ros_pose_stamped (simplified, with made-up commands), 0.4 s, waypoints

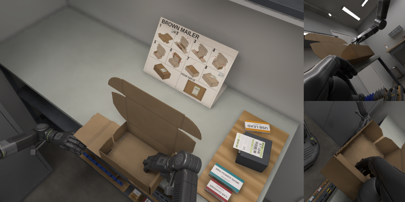R 491 -178 868, 3 -3 -100, -19 98 -4, 84, tips 15 -3 124, 21 97 125, 5 96 124, -13 97 122, -27 95 107. L 375 187 779, 26 -82 -50, -15 48 -86, 44, tips 15 -17 124, 21 -76 125, 4 -76 125, -13 -76 122, -28 -79 109. Base. Camera 184 -390 1832, 48 38 -79, 64 -77 1
right_pose: {position: {x: 0.4912, y: -0.1784, z: 0.8680}, orientation: {x: -0.098, y: 0.995, z: -0.017, w: 0.014}}
right_gripper: {position: 0.0842}
right_thumb: {thumb_x: 0.0153, thumb_y: -0.0030, thumb_z: 0.1244}
right_index: {index_x: 0.0214, index_y: 0.0966, index_z: 0.1250}
right_middle: {middle_x: 0.0045, middle_y: 0.0958, middle_z: 0.1243}
right_ring: {ring_x: -0.0126, ring_y: 0.0970, ring_z: 0.1218}
right_little: {little_x: -0.0274, little_y: 0.0946, little_z: 0.1071}
left_pose: {position: {x: 0.3755, y: 0.1872, z: 0.7792}, orientation: {x: -0.129, y: 0.857, z: -0.493, w: 0.077}}
left_gripper: {position: 0.0440}
left_thumb: {thumb_x: 0.0151, thumb_y: -0.0171, thumb_z: 0.1241}
left_index: {index_x: 0.0206, index_y: -0.0761, index_z: 0.1251}
left_middle: {middle_x: 0.0038, middle_y: -0.0761, middle_z: 0.1252}
left_ring: {ring_x: -0.0127, ring_y: -0.0765, ring_z: 0.1219}
left_little: {little_x: -0.0278, little_y: -0.0786, little_z: 0.1095}
base: {forward: 0.0000, left: 0.0000, turn_left: 0.000}

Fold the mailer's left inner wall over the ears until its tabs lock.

right_pose: {position: {x: 0.4896, y: -0.1795, z: 0.8560}, orientation: {x: -0.098, y: 0.995, z: -0.034, w: 0.008}}
right_gripper: {position: 0.0839}
right_thumb: {thumb_x: 0.0151, thumb_y: -0.0018, thumb_z: 0.1247}
right_index: {index_x: 0.0204, index_y: 0.0956, index_z: 0.1260}
right_middle: {middle_x: 0.0035, middle_y: 0.0972, middle_z: 0.1262}
right_ring: {ring_x: -0.0128, ring_y: 0.0970, ring_z: 0.1218}
right_little: {little_x: -0.0276, little_y: 0.0971, little_z: 0.1060}
left_pose: {position: {x: 0.3868, y: 0.1832, z: 0.8348}, orientation: {x: -0.131, y: 0.886, z: -0.439, w: 0.067}}
left_gripper: {position: 0.0443}
left_thumb: {thumb_x: 0.0152, thumb_y: -0.0166, thumb_z: 0.1242}
left_middle: {middle_x: 0.0039, middle_y: -0.0757, middle_z: 0.1255}
left_ring: {ring_x: -0.0127, ring_y: -0.0766, ring_z: 0.1219}
left_little: {little_x: -0.0276, little_y: -0.0784, little_z: 0.1094}
base: {forward: 0.0000, left: 0.0001, turn_left: 0.000}
